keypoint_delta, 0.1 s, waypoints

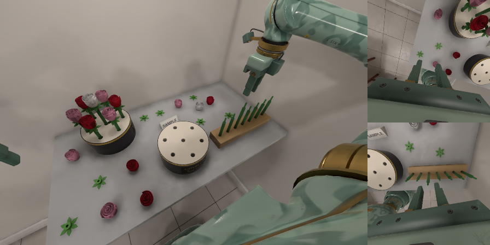R 225 276 385, -3 100 1, 78 2 63, 28. L -337 233 101, -4 100 5, 81 0 59, 34. Base. Camera 508, 0 76 65, 100 0 0

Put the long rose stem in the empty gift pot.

R500506501504501497504500498 L500500501 B500500500
